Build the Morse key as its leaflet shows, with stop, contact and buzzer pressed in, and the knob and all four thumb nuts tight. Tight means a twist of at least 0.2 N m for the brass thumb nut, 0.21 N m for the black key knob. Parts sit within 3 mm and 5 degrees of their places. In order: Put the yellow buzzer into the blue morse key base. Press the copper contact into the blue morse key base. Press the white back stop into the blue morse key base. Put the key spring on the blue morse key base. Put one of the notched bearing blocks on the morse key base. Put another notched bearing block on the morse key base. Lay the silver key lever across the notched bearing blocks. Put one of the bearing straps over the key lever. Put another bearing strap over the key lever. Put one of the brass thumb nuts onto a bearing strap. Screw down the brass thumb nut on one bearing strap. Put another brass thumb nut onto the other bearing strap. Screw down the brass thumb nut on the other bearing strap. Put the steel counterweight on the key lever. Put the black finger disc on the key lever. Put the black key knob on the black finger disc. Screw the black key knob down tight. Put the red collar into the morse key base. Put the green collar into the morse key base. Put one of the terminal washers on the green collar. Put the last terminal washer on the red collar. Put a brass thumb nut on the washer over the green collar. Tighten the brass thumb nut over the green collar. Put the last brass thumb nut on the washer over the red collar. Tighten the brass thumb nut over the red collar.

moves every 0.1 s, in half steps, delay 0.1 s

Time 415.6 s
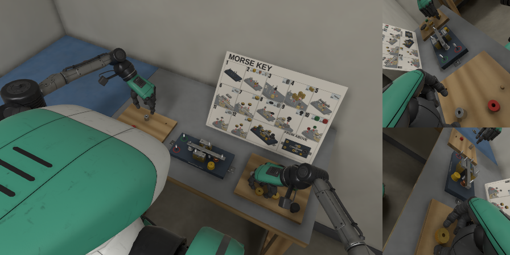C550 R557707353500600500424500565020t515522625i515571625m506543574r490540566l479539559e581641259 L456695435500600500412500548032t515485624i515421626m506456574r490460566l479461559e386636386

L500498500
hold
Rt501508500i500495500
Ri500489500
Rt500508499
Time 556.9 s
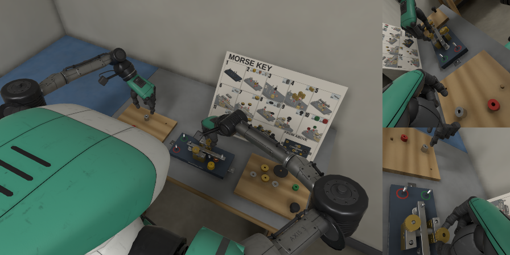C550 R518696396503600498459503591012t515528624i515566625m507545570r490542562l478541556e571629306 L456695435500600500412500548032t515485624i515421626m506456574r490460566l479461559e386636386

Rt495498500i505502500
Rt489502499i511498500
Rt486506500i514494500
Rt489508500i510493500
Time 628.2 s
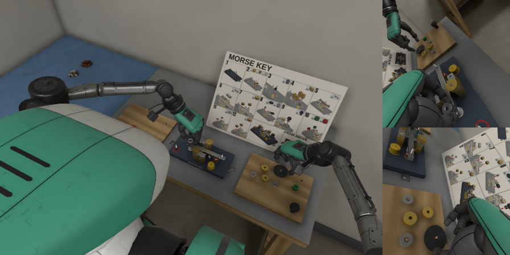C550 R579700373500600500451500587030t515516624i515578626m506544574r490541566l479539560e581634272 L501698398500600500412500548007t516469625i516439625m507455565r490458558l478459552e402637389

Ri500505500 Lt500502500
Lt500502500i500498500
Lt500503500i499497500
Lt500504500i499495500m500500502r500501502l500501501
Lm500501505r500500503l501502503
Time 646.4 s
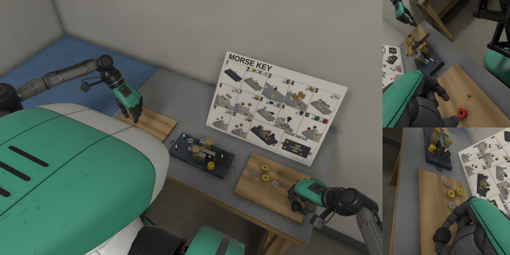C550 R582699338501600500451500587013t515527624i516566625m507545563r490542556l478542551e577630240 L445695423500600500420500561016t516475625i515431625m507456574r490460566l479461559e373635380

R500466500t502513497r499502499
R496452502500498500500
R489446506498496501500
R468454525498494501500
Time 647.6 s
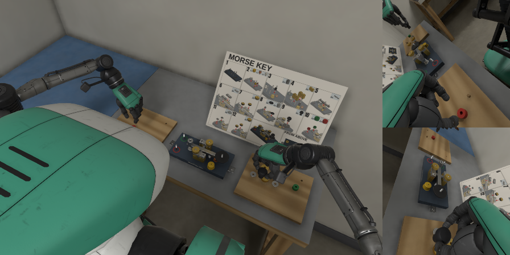C550 R553686363500600499438501578013t516527624i516567625m507545563r490543556l478542551e582631263 L445695423500600500420500561016t516475625i515431625m507456574r490460566l479461559e373635380

R436500560501490502500
R435498558500490500500
R435500556502490499500e491498574
R442504550502492499500
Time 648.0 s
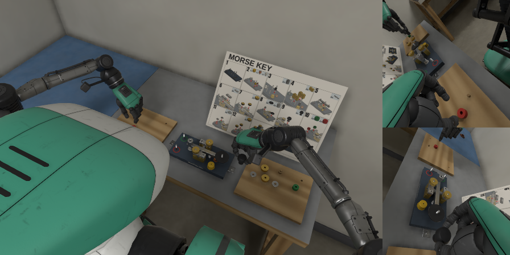C550 R539686375500600499432501573013t516527624i516567625m507545563r490543556l478542551e581632280 L445695423500600500420500561016t516475625i515431625m507456574r490460566l479461559e373634380

R453508540502494499500
R461512529
R470514520501500502500
R480512513
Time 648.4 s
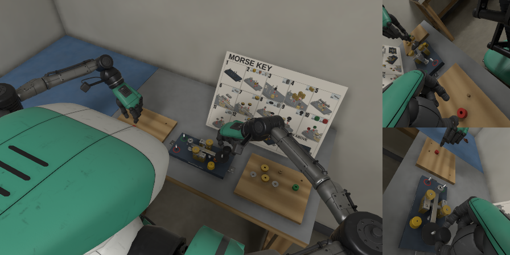C550 R530689382500600499430501572013t516527624i516567625m507545563r490543556l478542551e578633289 L445695423500600500420500561016t516475625i515431625m507456574r490460566l479461559e373634380

R488508508
hold
hold
hold
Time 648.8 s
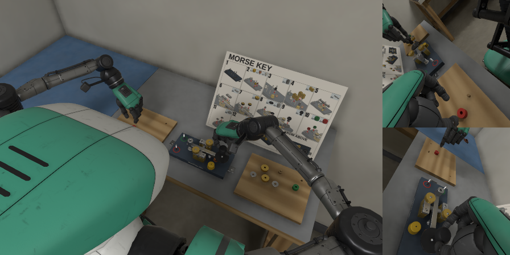C550 R528690384500600499430500572013t516527624i516567625m507545563r490543556l478542551e578633291 L445695423500600500420500561016t516475625i515431625m507456574r490460566l479461559e373634380

hold
R500500500502500499500
R499500498504500500500
R500500496504500500500
R501502497504500500500
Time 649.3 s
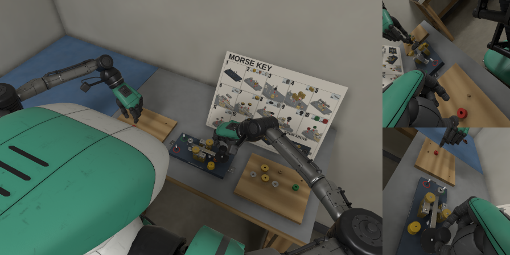C550 R528690383500600502430499572013t516527624i516567625m507545563r490543556l478542551e578634290 L445695423500600500420500561016t516475625i515431625m507456574r490460566l479461559e373634380

R502504499
R500506500
R500506500
R499506498
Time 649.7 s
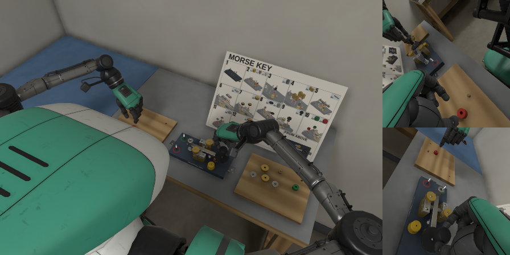C550 R528691383500600503430498572013t516527624i516567625m507545563r490543556l478542551e578634289 L445695423500600500420500561016t516475625i515431625m507456574r490460566l479461559e373634380

R499504498
R500504500
R500504500
R500504500
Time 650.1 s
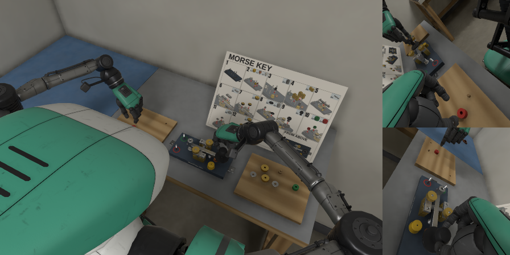C550 R528692383500600503430498572013t516527624i516567625m507545563r490543556l478542551e578635289 L445695423500600500420500561016t516475625i515431625m507456574r490460566l479461559e373634380

R500504500
R500506500
R499506498
R500498500
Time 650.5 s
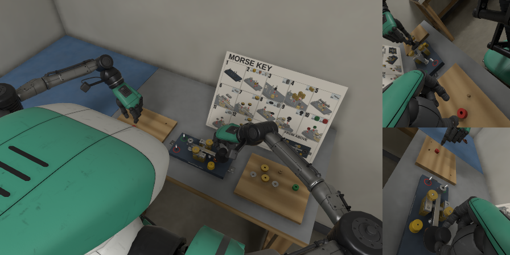C550 R528693383500600503430498572013t516527624i516566625m507545563r490543556l478542551e578635289 L445695423500600500420500561016t516475625i515431625m507456574r490460566l479461559e373634380

R500498500
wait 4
Rt501508498i501492498m500500501
Rt500499500i500501500m500500502r500499501l500500501
Rt500495500i500505500r500499502l500499502
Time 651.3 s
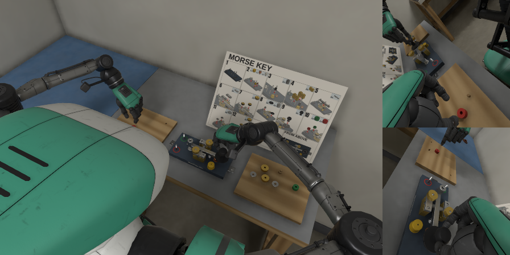C550 R528693383500600503430498572014t516527624i516567625m507545564r490543556l478542551e578635289 L445695423500600500420500561016t516475625i515431625m507456574r490460566l479461559e373634380

Rt495496500i504504500m500500502r500499503
Rt489500500i510500500m500500502l501499502
Rt485505500i515495500m500500502r500500502l501500502
Rt486508500i513492500m500500502
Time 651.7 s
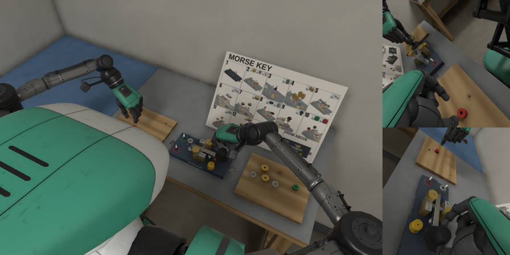C550 R528693383500600503430498572017t505525624i526569626m507545566r490542559l478541554e578635289 L445695423500600500420500561016t516475625i515431625m507456574r490460566l479461559e373634380

Rt494509500i507492500r500500501
Rt502510500i499491499m500500502r500500501l500500501
Rt508511499i494490498
Rt510507500i494492498
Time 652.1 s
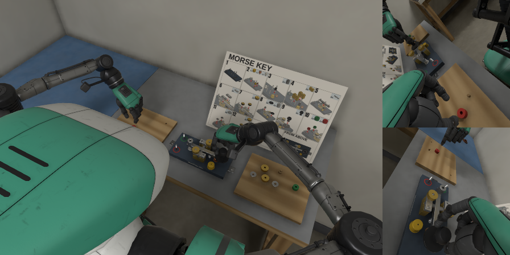C550 R528693383500600503430498572003t500534624i531560625m506545569r490542561l478541555e578635289 L445695423500600500420500561016t516475625i515431625m507456574r490460566l479461559e373634380

hold
Rt509505499i494494497r500500501
Rt510505498i494494497
Rt511506498i493494497
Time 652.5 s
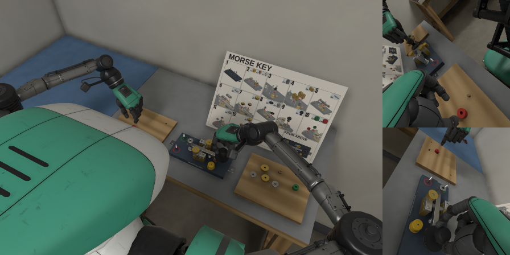C550 R528693383500600503430498572007t503532624i528562625m506545569r490542561l478541555e578635289 L445695423500600500420500561016t516475625i515431625m507456574r490460566l479461559e373634380

Rt512506498i492494497m500500501l500500501
Rt512508498i492493498
Rt512509497i493492497
Ri495490497
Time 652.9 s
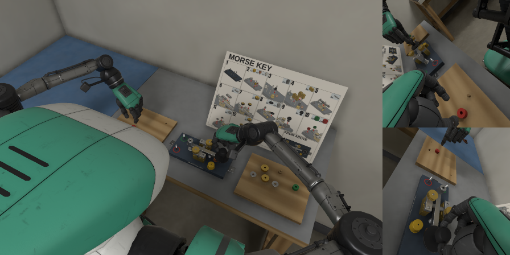C550 R528693383500600503430498572013t512528624i519567626m506545570r490542562l478541556e578635289 L445695423500600500420500561016t516475625i515431625m507456574r490460566l479461559e373634380

Rt505500500i496500500
Rt502498500i498502500
Rt501496500i499504500
Rt499497499i502503499
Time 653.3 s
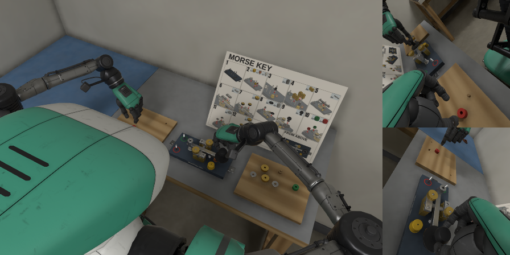C550 R528693383500600503430498572017t517525624i515569626m507545570r490542562l478541556e578635289 L445695423500600500420500561016t516475625i515431625m507456574r490460566l479461559e373634380

Rt492499500i508501500
Rt485503500i514497500
Rt483508500i516493500
Rt489509500i510492500l501500500
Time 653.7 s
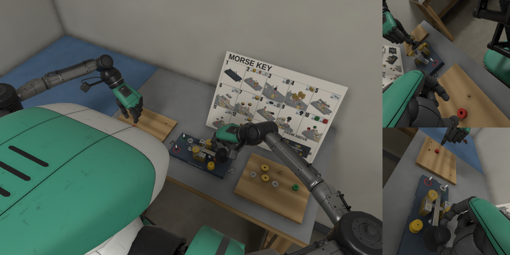C550 R528693383500600503430498572015t502526624i529568626m507545570r490542562l478541556e578635289 L445695423500600500420500561016t516475625i515431625m507456574r490460566l479461559e373634380

Rt498509499i502491499
Rt506510499i495490498
Rt508510499i493490498
Rt509506500i495493498
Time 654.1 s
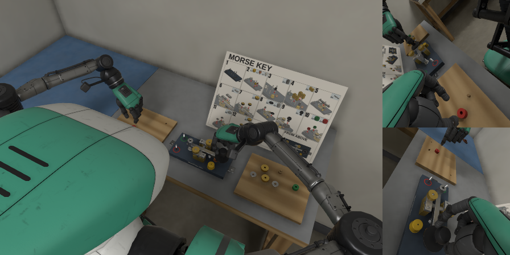C550 R528693383500600503430498572003t500534624i530560625m507545570r490542562l479541556e578635289 L445695423500600500420500561016t516475625i515431625m507456574r490460566l479461559e373634380

Rt509505500i495494498
Rt510505499i494494497
Rt511505498i493494497
Rt512506498i493494497
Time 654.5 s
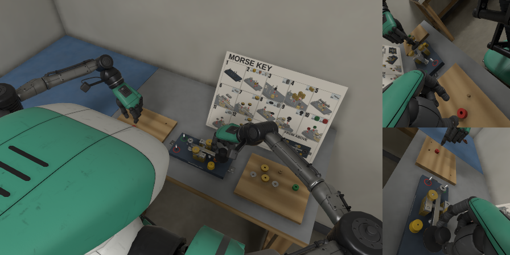C550 R528693383500600503430498572008t503531624i527563625m507545570r490542562l479541556e578635289 L445695423500600500420500561016t516475625i515431625m507456574r490460566l479461559e373634380

Rt512507498i492493498
Rt512508498i493492498
Rt511510497i494491497
Rt509511497i497490497
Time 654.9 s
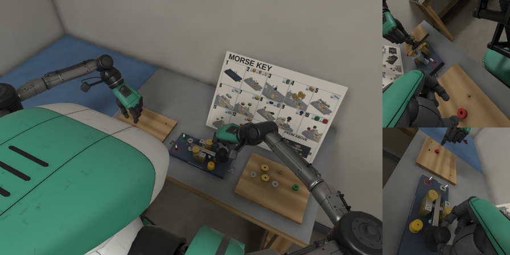C550 R528693383500600503430498572013t513527624i517567626m507545570r490542562l479541556e578635289 L445695423500600500420500561016t516475625i515431625m507456574r490460566l479461559e373634380

Rt505499500i498501500
Rt503496500i499504500
Rt501496500
Rt495498500i505502500
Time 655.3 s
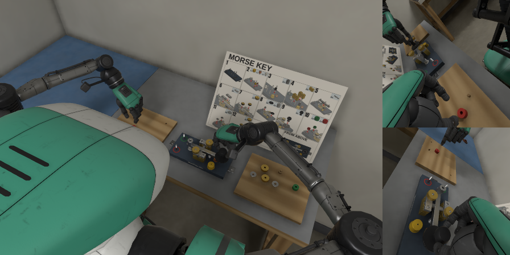C550 R528693383500600503430498572018t517524624i515570626m507545570r490542562l479541556e578635289 L445695423500600500420500561016t516475625i515431625m507456574r490460566l479461559e373634380

Rt487501500i512499500
Rt482506500i516494500
Rt485508499i513492499
Rt494509499i505492499
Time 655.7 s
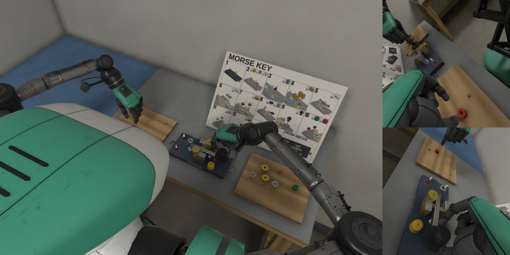C550 R528693383500600503430498572012t499528624i531566626m507545570r490542562l479541556e578635289 L445695423500600500420500561016t516475625i515431625m507456574r490460566l479461559e373634380

Rt504510499i498491498
Rt508511499i494490498
Rt509507500
Rt509505500i495494498
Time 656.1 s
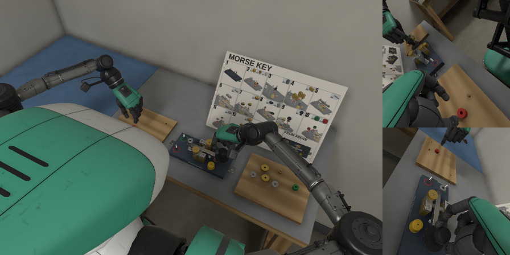C550 R528693383500600503430498572003t500534624i530560625m507545570r490542562l479541556e578635289 L445695423500600500420500561016t516475625i515431625m507456574r490460566l479461559e373634380

Rt510505500i495494498
Rt510505499i493494498
Rt511506498i492494497
Rt512506497i492494497
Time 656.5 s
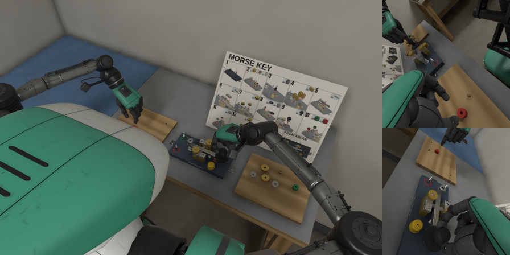C550 R528693383500600503430498572009t504530624i525564626m507545570r490542562l479541556e578635289 L445695423500600500420500561016t516475625i515431625m507456574r490460566l479461559e373634380

Rt512508497i493493497
Rt511509498i494491498
Rt510510498
Rt505500500i497500500
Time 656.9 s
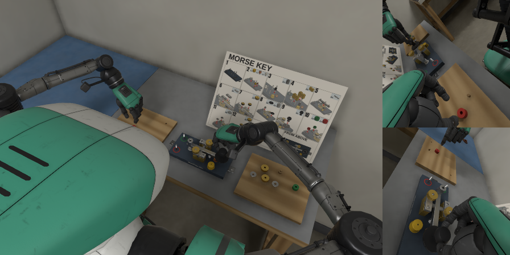C550 R528693383500600503430498572013t514527624i516567626m507545570r490542562l479541556e578635289 L445695423500600500420500561016t516475625i515431625m507456574r490460566l479461559e373634380

Rt503497500i498503500
Rt502496500i499504500
Rt498497499i502503499
Rt490500500i509501500
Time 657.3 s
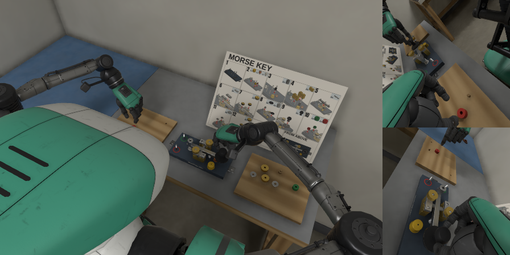C550 R528693383500600503430498572019t516524624i515570626m507545570r490542562l479541556e578635289 L445695423500600500420500561016t516475625i515431625m507456574r490460566l479461559e373634380

Rt484504500i515496500
Rt484508500i516492500
Rt491509499i509491499
Rt500510500i500491499
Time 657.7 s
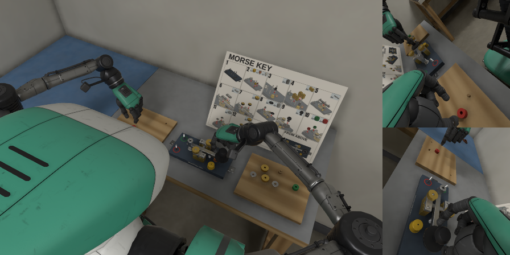C550 R528693383500600503430498572009t498530624i533564625m507545570r490542562l479541556e578635289 L445695423500600500420500561016t516475625i515431625m507456574r490460566l479461559e373634380

Rt506510499i494490498
Rt508510499i494491498
Rt509506500i495493498
Ri495494498
Rt510505499i494494497
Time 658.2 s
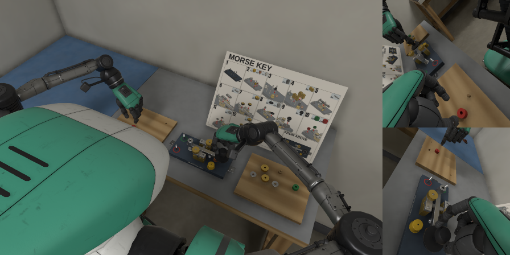C550 R528693383500600503430498572004t501534624i530561625m507545570r490542562l479541556e578635289 L445695423500600500420500561016t516475625i515431625m507456574r490460566l479461559e373634380

Rt512505498i493494497
Rt513505498i492494497
Rt513507498i492493498
Rt512509497i493492497
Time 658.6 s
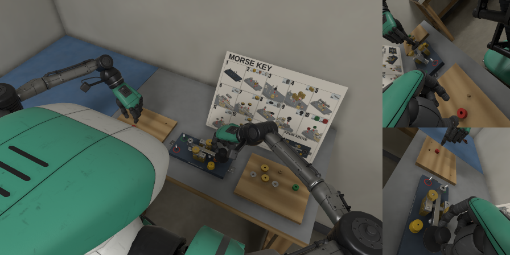C550 R528693383500600503430498572011t507529624i523565626m507545570r490542562l479541556e578635289 L445695423500600500420500561016t516475625i515431625m507456574r490460566l479461559e373634380

Rt510510497i495491497
Rt508511497
Rt504498500i498501500
Rt502495500i498504500
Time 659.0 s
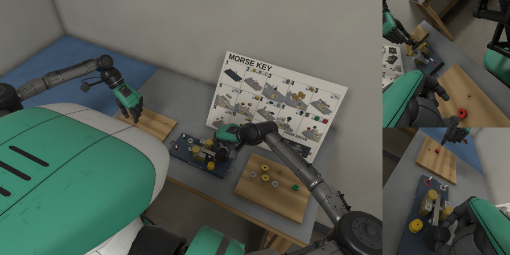C550 R529693383500600503430498572013t516527624i515567625m507545570r490542562l479541556e578635289 L445695423500600500420500561016t516475625i515431625m507456574r490460566l479461559e373634380

Rt500496500i500504500
Rt493498500i506502500
Rt486503500i514498500
R500500500t483507500i516493500
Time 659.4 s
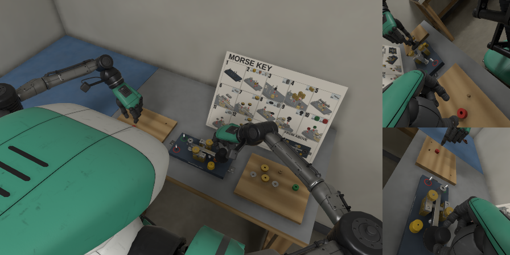C550 R528693383500600503430498572019t513523624i519571626m507545570r490542562l479541556e578635289 L445695423500600500420500561016t516475625i515431625m507456574r490460566l479461559e373634380

Rt488509500i512492500
Rt496509499i503491499
Rt504510499i496490498
Rt508510499i494490498
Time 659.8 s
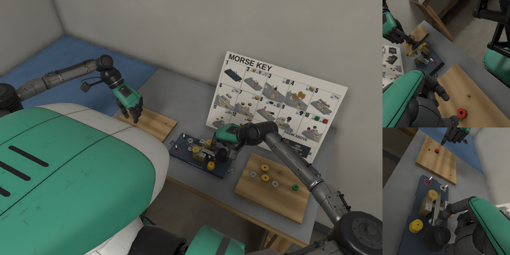C550 R528693383500600503430498572005t499533624i532561625m507545570r490542562l479541556e578635289 L445695423500600500420500561016t516475625i515431625m507456574r490460566l479461559e373634380

Rt509506500i495493498
Ri495494498
Rt510505499i494494497
Rt511505499i494495498
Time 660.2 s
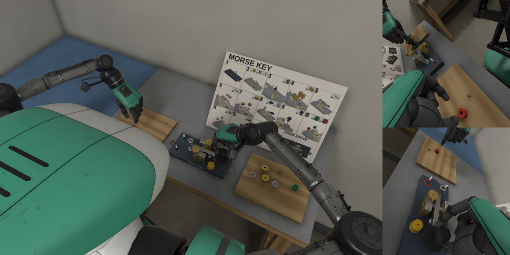C550 R528693383500600503430498572005t501533624i529561625m507545570r490542562l479541556e578635289 L445695423500600500420500561016t516475625i515431625m507456574r490460566l479461559e373634380

Rt512506498i493494497
Rt512507498i492494498
Rt512508497i492493497
Rt512509497i494491497
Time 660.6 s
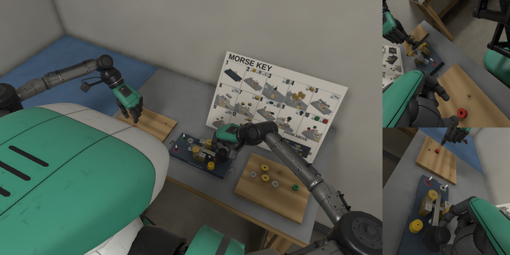C550 R528693383500600503430498572012t508528624i521566626m507545570r490542562l479541556e578635289 L445695423500600500420500561016t516475625i515431625m507456574r490460566l479461559e373634380

Ri496490497
Rt505500500i497501500
Rt503497500i499504500
Rt502496500i500504500
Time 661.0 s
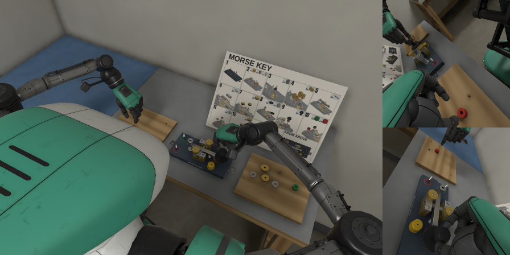C550 R528693383500600503430498572015t516526624i515568626m507545570r490542562l479541556e578635289 L445695423500600500420500561016t516475625i515431625m507456574r490460566l479461559e373634380

Rt497497500i504503500
Rt489501500i511499500
Rt483506500i516495500
Rt484509500i514492500
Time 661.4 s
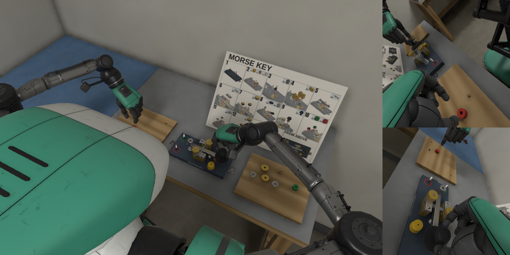C550 R528693383500600503430498572019t509524624i523570626m507545570r490542562l479541556e578635289 L445695423500600500420500561016t516475625i515431625m507456574r490460566l479461559e373634380

Rt492509499i506492499
Rt502510499i499491498
Rt508510499i494490498
Rt510506500
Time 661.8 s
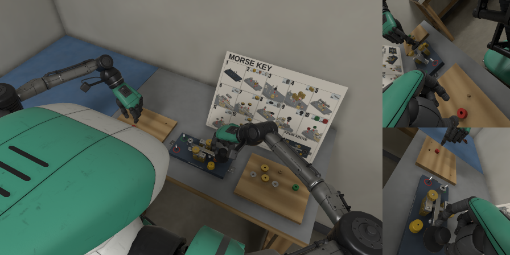C550 R528693383500600503430498572003t499534624i531560625m507545570r490542562l479541556e578635289 L445695423500600500420500561016t516475625i515431625m507456574r490460566l479461559e373634380

Ri495493499
Rt509505500i495494498
Rt510505499i494494498
Rt511506498i493495497
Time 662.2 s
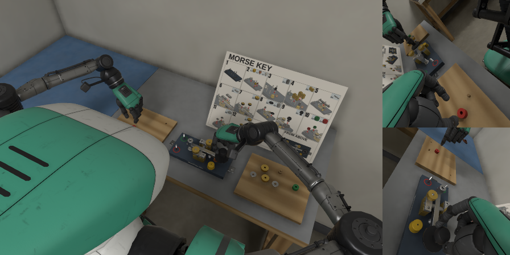C550 R528693383500600503430498572006t502532624i529561626m507545570r490542562l479541556e578635289 L445695423500600500420500561016t516475625i515431625m507456574r490460566l479461559e373634380

Rt512506498i492494497
Rt512507497i492493497
Rt512509497i493492497
Rt510510497
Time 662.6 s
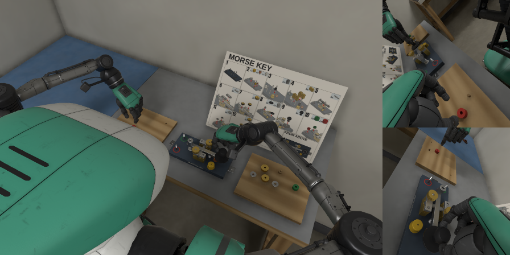C550 R528693383500600503430498572012t510528624i520566626m507545570r490542562l479541556e578635289 L445695423500600500420500561016t516475625i515431625m507456574r490460566l479461559e373634380

Rt506500500i496500500
Rt504498500i498503500
Rt503496500i499504500
Rt499497500i501503500
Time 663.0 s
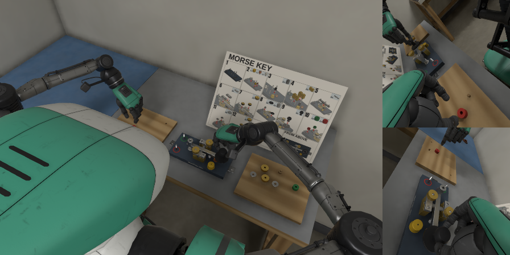C550 R528693383500600503430498572016t517525624i515569625m507545570r490542562l479541556e578635289 L445695423500600500420500561016t516475625i515431625m507456574r490460566l479461559e373634380

Rt492499500i508501500
Rt484504500i514497500
Rt483508500i516493500
Rt489509500i510492500
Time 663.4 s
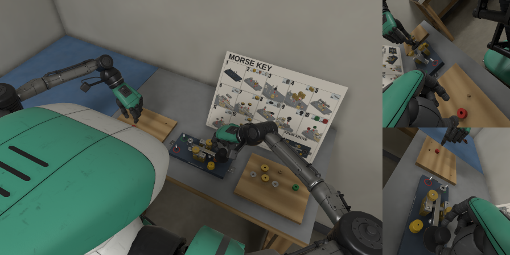C550 R528693383500600503430498572017t505525624i526569626m507545570r490542562l479541556e578635289 L445695423500600500420500561016t516475625i515431625m507456574r490460566l479461559e373634380

Rt498509499i502491499
Rt506510499i496490498
Rt509510499i494490498
Rt509506500i495493498
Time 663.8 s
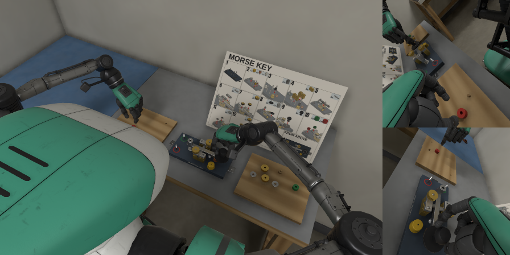C550 R528693383500600503430498572003t500534624i531560625m507545570r490542562l479541556e578635289 L445695423500600500420500561016t516475625i515431625m507456574r490460566l479461559e373634380

Rt509505500i494494498
Rt510505499i494494497
Rt511505498i493494497
Rt512506498i492494497
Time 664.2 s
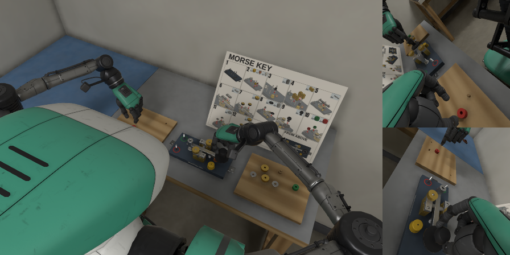C550 R528693383500600503430498572007t502532624i528562626m507545570r490542562l479541556e578635289 L445695423500600500420500561016t516475625i515431625m507456574r490460566l479461559e373634380

Rt513507498i492494497
Rt512508498i493492498
Rt511509497i495491497
hold
